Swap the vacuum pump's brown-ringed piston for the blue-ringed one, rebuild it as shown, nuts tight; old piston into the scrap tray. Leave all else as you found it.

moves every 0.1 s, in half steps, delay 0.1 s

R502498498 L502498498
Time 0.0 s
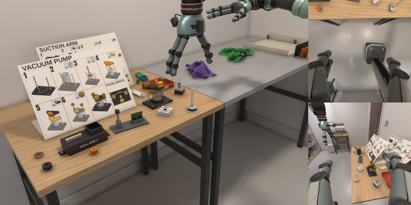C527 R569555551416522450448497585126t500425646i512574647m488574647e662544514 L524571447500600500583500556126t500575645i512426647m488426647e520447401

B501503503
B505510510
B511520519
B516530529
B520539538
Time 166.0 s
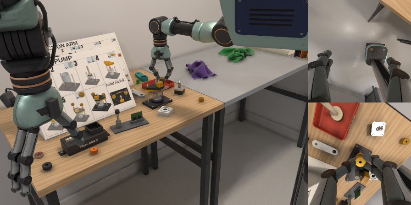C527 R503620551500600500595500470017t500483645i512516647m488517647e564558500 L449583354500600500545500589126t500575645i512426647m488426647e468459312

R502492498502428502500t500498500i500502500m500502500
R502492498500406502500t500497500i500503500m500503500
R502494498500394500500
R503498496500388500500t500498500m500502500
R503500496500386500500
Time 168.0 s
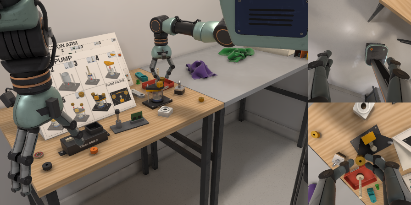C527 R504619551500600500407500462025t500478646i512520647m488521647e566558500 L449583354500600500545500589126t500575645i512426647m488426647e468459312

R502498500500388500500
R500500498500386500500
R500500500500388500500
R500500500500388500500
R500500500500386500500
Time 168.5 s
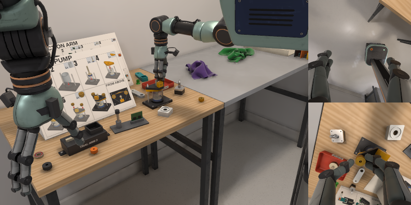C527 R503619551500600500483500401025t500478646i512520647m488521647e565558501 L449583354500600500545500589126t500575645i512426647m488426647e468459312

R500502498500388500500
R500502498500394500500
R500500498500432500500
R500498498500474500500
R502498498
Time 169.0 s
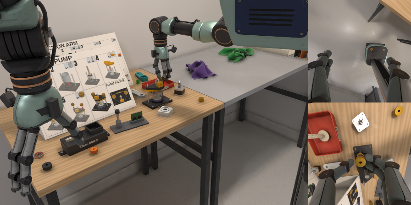C527 R503620551500600500559500419025t500478646i512520647m488521647e564558500 L449583354500600500545500589126t500575645i512426647m488426647e468459312

hold
Rt500505500i500495500m500495500
Rm500494500
Rt500505500i500495500
R502498498502512502500t500502499i500498499m500497499
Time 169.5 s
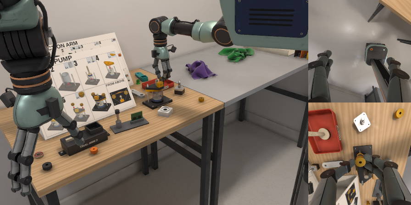C527 R503620551500600500559500419019t500481646i512518647m488518648e565558500 L449583354500600500545500589126t500575645i512426647m488426647e468459312

R502498500502528500500t500506497i500495498m500495497
R502498500500552500500t500511495i500492496m500492496
R502498500500572500500t500510496i500493497
R502498500500592502500t500509497i500494498m500493498
R502496498500606502500t500507498i500495499m500494498
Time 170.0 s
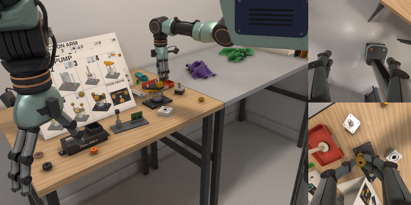C527 R503620551500600500511500401017t500483645i512516646m488517646e565558500 L449583354500600500545500589126t500575645i512426647m488426647e468459312

R502496498500612500500m500493498
R502498498500614500500m500494498
R502498498500614500500t500508497i500494498m500493498
R502498498500614500500t500509497i500493498m500492498
R502498498500614500500t500510496i500492497m500491497
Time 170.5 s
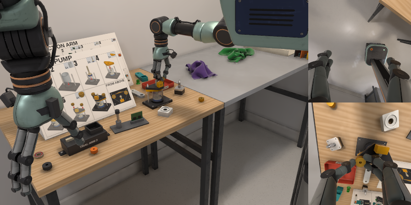C527 R504620551500600500422500438017t500483645i512517646m488517646e566558500 L449583354500600500545500589126t500575645i512426647m488426647e468459312

R502496498500612500500
R502498500500612500500
R502498500500616500500
R502496500500616500500
R502496500502614500500
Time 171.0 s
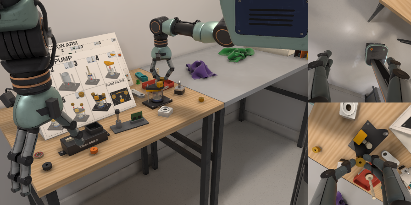C527 R504620550500600500406500534017t500483645i512516646m488517646e565558500 L449583354500600500545500589126t500575645i512426647m488426647e468459312

R502498500502614500500
R502498500500614502500
R502496500500614502500
R502496500500612500500
R502498500500614500500
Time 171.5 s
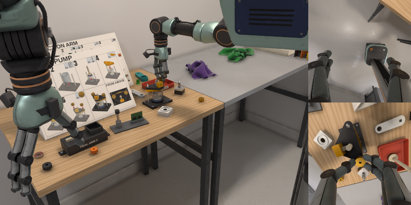C527 R503620550500600500481500598017t500482645i512516646m488517646e566558500 L449583354500600500545500589126t500575645i512426647m488426647e468459312

R502498500500612500500
R502496500500612500500
R502496500500614500500
R502498500500614500500
R502498500500614500500i500494498m500493498
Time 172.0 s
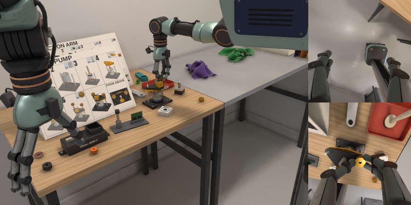C527 R503620550500600500573500568017t500482645i512516646m488517646e565558500 L449583354500600500545500589126t500575645i512426647m488426647e468459312

R502496500500612500500
R502496500500614500500
R502496500500614500500
R502496500500608500500
R502496500500568500500i500493498m500492497
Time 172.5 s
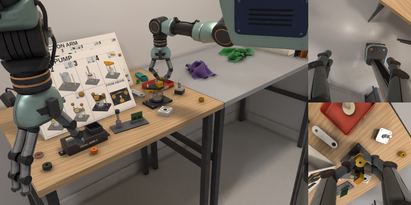C527 R503620551500600500597500476017t500483645i512516646m488517647e565558500 L449583354500600500545500589126t500575645i512426647m488426647e468459312

R502496498500528500500t500509497i500494498m500493498
Rt500507498i500496499m500494498
hold
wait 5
R501496496500488500500t500504499i500497499m500497499
R501494496500470500500t500499500i500499500m500499500
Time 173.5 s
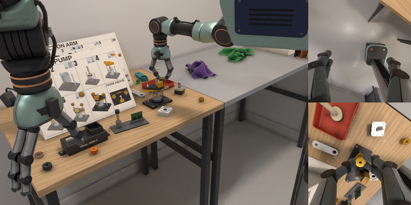C527 R503620551500600500594500465017t500482645i512516647m488517647e565558500 L449583354500600500545500589126t500575645i512426647m488426647e468459312

R501492496500448500500t500499500i500502500m500502500
R503492496500428500500t500497500i500503500m500503500
R503492496500406500500m500503500
R502494498500394500500
R502496498500390502500i500501500
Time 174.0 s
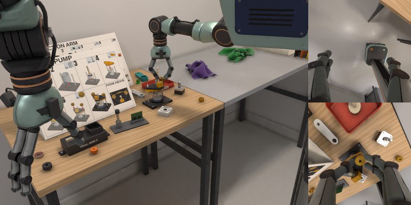C527 R503619550500600500597500526024t500479646i512519647m488520647e565558500 L449583354500600500545500589126t500575645i512426647m488426647e468459312

R502498498500386502500i500501500
R504498499500388500500
R504498499500386500500
R504498499500386500500
R504498499502386500500
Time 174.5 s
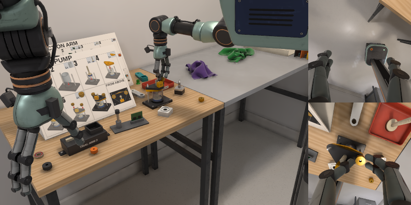C527 R503619550500600500530500596025t500479646i512520647m488521647e566558500 L449583354500600500545500589126t500575645i512426647m488426647e468459312

R504498499500386500500
R504498501500386500500
R504498501500386500500
R504498501500386500500
R502498500500386500500
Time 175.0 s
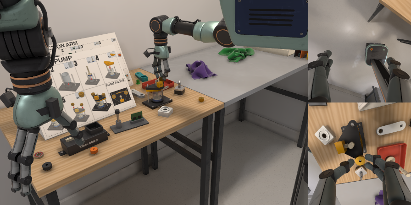C527 R504619550500600500433500574025t500479646i512521647m488521647e566558500 L449583354500600500545500589126t500575645i512426647m488426647e468459312

R502498500500388500500
R502498500500386500500
R502498500500386500500
R502498500500388500500
R502498500500390500500
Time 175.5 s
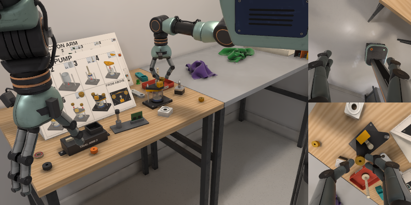C527 R504619550500600500402500482025t500479646i512521647m488521647e566558500 L449583354500600500545500589126t500575645i512426647m488426647e468459312

R502498500500388500500
R502500500500388500500
R500500500500386500500
R500502500500386500500
R500502500500388500500
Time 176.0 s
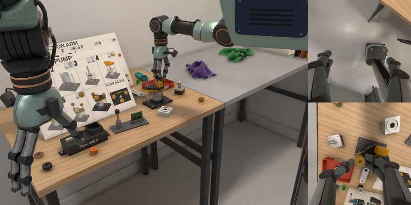C527 R503619551500600500463500407025t500479646i512521647m488521647e565558500 L449583354500600500545500589126t500575645i512426647m488426647e468459312

R500500498502386500500
R500500498502386500500
R500502498500396500500
R500500498500430500500
hold
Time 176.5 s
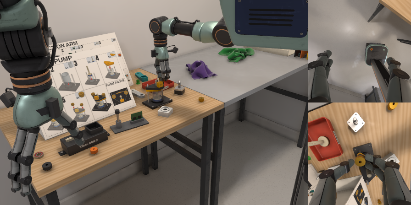C527 R503620551500600500556500417025t500479646i512521647m488521647e565558500 L449583354500600500545500589126t500575645i512426647m488426647e468459312

R502498500500496500500
hold
hold
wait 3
R504500499
hold
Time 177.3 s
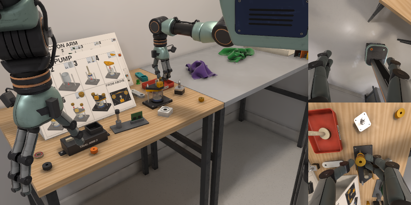C527 R503620551500600500560500420025t500479646i512521647m488521647e565558500 L449583354500600500545500589126t500575645i512426647m488426647e468459312

hold
hold
R502498500t500506500i500494500m500494500
R500498500500502500500
R500496500500514500500t500503500i500498500m500498500
R502498500500528500500t500503498i500497498m500497498
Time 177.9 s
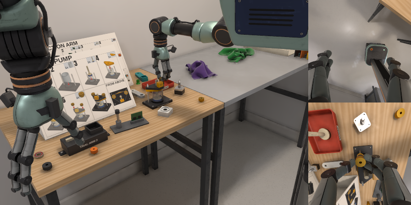C527 R503620551500600500556500417019t500482646i512518647m488518648e565558500 L449583354500600500545500589126t500575645i512426647m488426647e468459312

R502498500500550502500t500507496i500494497m500493497
R502498498500572502500t500511495i500492497m500490496
R502496498500592500500t500510496m500491497
R502496498500606500500t500506498i500495499m500494498
R502496498500612500500
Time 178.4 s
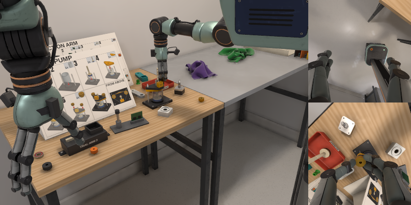C527 R503620551500600500492500400017t500483645i512517646m488517646e565558500 L449583354500600500545500589126t500575645i512426647m488426647e468459312

R502496498500616500500
R502496498500616500500t500507498i500495498
R502496498500614500500t500508497i500494498m500493498
R502496498500614500500t500509497
R502496498500612500500t500510496i500493497m500492497
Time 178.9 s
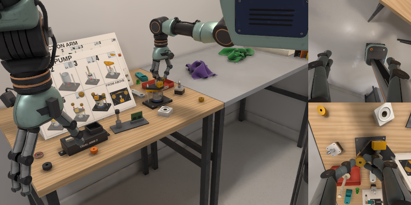C527 R504620551500600500411500454017t500482645i512516646m488517646e565558500 L449583354500600500545500589126t500575645i512426647m488426647e468459312

R502496498500616500500
R502496498500614500500t500511496
R502496498502614500500i500493498
R500496498502612500500
R500496500500612502500
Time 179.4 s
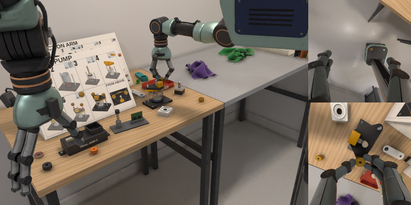C527 R504620550500600500415500553017t500483645i512516646m488517646e566558500 L449583354500600500545500589126t500575645i512426647m488426647e468459312

R500496500500614502500
R500496500500612500500
R500496500500614500500
R500496500500614500500
R500496500500612500500
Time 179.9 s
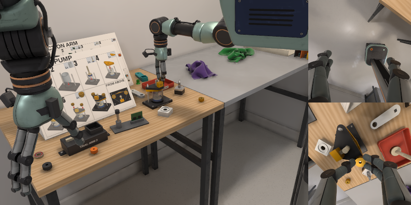C527 R503620550500600500500500600017t500482645i512516646m488517646e565558500 L449583354500600500545500589126t500575645i512426647m488426647e468459312

R500496500500616500500
R502496500500614500500
R502496500500612500500
R502496500500614500500
R502496500500614500500
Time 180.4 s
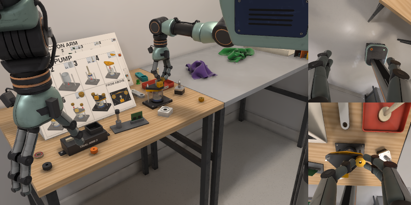C527 R503620550500600500585500552017t500483645i512516646m488517646e565558500 L449583354500600500545500589126t500575645i512426647m488426647e468459312

R502496500500614500500
R502496500500614500500
R502496500500606500500
R502496500500568500500
hold
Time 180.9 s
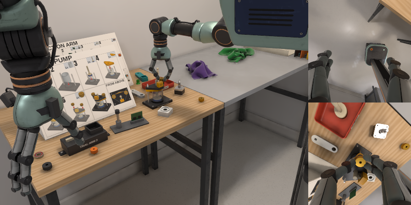C527 R503620551500600500594500466017t500483645i512516646m488517646e565558500 L449583354500600500545500589126t500575645i512426647m488426647e468459312

hold
hold
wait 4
R502494498500488500500t500505498i500496499m500496499
R502492498500472500500t500499500i500499500m500499500
R502492498502452500500t500498500i500501500m500502500
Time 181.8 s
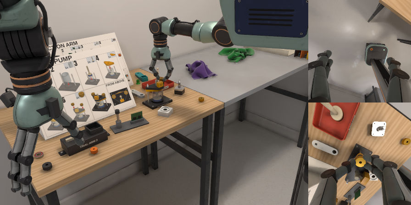C527 R503620551500600500595500470017t500482645i512517647m488517646e565558500 L449583354500600500545500589126t500575645i512426647m488426647e468459312

R502490498502432500500t500498500i500503500m500503500
R502492498500414500500t500498500
R503494496500402500500
R503496496500396500500
R502496498500392500500t500499500i500501500
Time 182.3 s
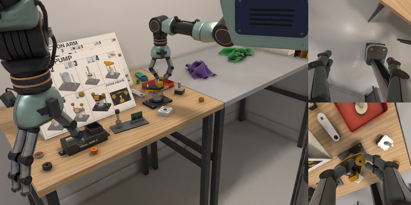C527 R503619550499600500592500539023t500479645i512520647m488520647e565558500 L449583354500600500545500589126t500575645i512426647m488426647e468459312

R502498498500394500500
R504498499500394500500t500499500
R505498497500396500500
R504498499500392500500
R504498499500394500500
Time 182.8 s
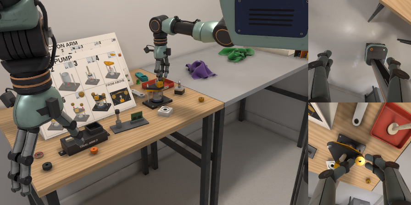C527 R503619550500600500521500598025t500478646i512520647m488520647e566558500 L449583354500600500545500589126t500575645i512426647m488426647e468459312

R504498499500396500500
R504498499500394500500
R502498500500394500500
R502498500500396500500
R502498500500396500500
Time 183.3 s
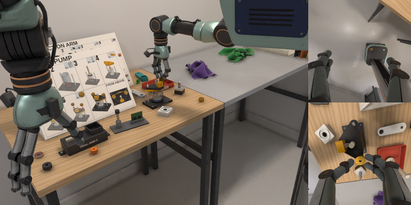C527 R503619550500600500432500574025t500478646i512520647m488520647e566558500 L449583354500600500545500589126t500575645i512426647m488426647e468459312

R504500501500396500500
R504502501500394500500
R502502500500396500500
R502502500500394500500
R502500500500394500500
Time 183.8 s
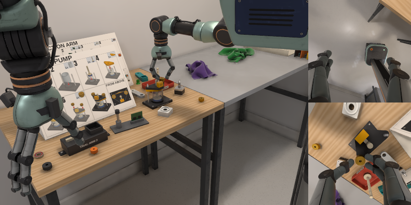C527 R504619550500600500401500489025t500478646i512520647m488520647e565558500 L449583354500600500545500589126t500575645i512426647m488426647e468459312

R502500500500394500500
R500500500500394502500
R500502500500400502500
R502500500502438500500
hold
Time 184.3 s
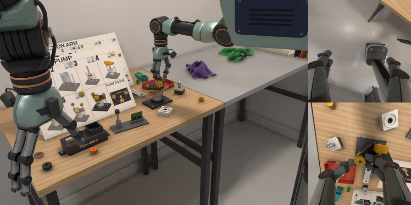C527 R503620551500600500447500415025t500478646i512520647m488520647e565558500 L449583354500600500545500589126t500575645i512426647m488426647e468459312

R502498498500496500500
hold
hold
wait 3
R502500500
hold
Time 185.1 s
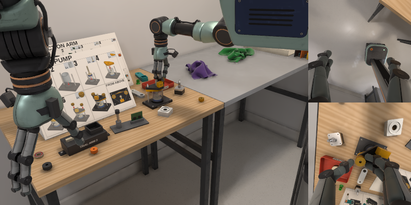C527 R503620551500600500451500413025t500478646i512520647m488520647e565558500 L449583354500600500545500589126t500575645i512426647m488426647e468459312

hold
hold
Rt500505500i500494500m500495500
R500498498500502500500
R502498498500512500500t500505500m500495500
R502498498500528500500t500502499i500497499m500499499
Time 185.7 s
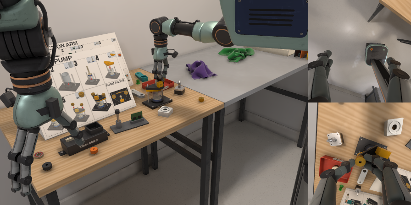C527 R503620551500600500448500415019t500481646i512518648m488517647e565558500 L449583354500600500545500589126t500575645i512426647m488426647e468459312

R502498498500548500500t500506497i500495497m500497498
R502498498500566500500t500510495i500492496m500493497
R502498498500586500500
R502496498500600500500t500510496i500491497m500493498
R502496498500604500500i500492498
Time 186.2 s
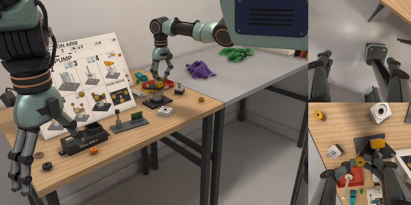C527 R504620551500600500407500463017t500482645i512517646m488516646e565558500 L449583354500600500545500589126t500575645i512426647m488426647e468459312

R502496498502606500500
R502496498502606500500
R500496498500606500500
R500496498500604500500
R500496498500606500500
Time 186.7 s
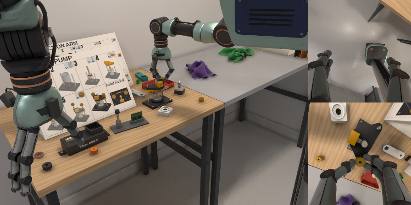C527 R504620550500600500416500554017t500482645i512516647m488516646e565558500 L449583354500600500545500589126t500575645i512426647m488426647e468459312

R500496498500604500500
R500496498500606502500
R500496498500606500500
R500496500500608500500
R500496500500604500500
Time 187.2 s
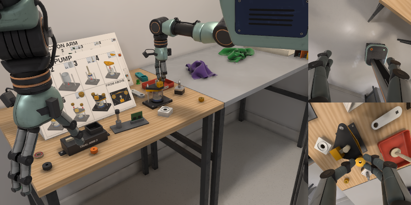C527 R503621550500600500495500600017t500482645i512516647m488516646e565558500 L449583354500600500545500589126t500575645i512426647m488426647e468459312

R500496500502604500500
R500496500502606500500
R500496500500606500500
R500496500500606502500
R500496500500608500500
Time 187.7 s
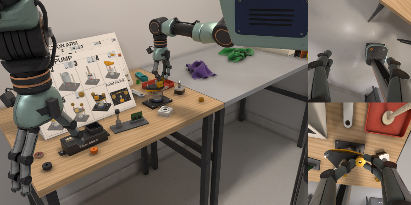C527 R503621550500600500578500562017t500482645i512516647m488516646e565558500 L449583354500600500545500589126t500575645i512426647m488426647e468459312

R500496500500606500500
R500496502500606500500
R502496502500604500500
R502496500500598500500
R502496500500564500500
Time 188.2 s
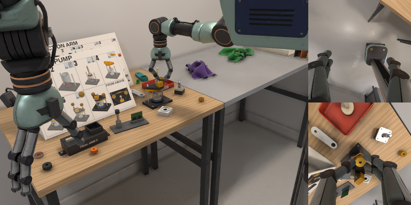C527 R503621550500600500597500474017t500482645i512516647m488516646e564558500 L449583354500600500545500589126t500575645i512426647m488426647e468459312

hold
hold
R502496500502500500500
hold
hold
